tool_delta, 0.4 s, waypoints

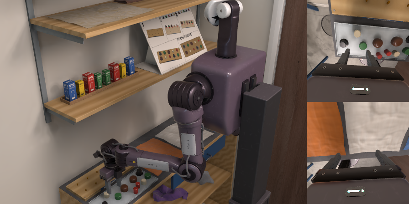R 176 1044 1708, 0 100 0, 65 0 76, 110. L -188 1067 1269, 1 100 0, 65 -1 76, 51. Base. Camera 1966, -1 45 89, 100 1 0

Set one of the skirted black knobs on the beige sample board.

R500500500 L499446512500500500501 B500500500
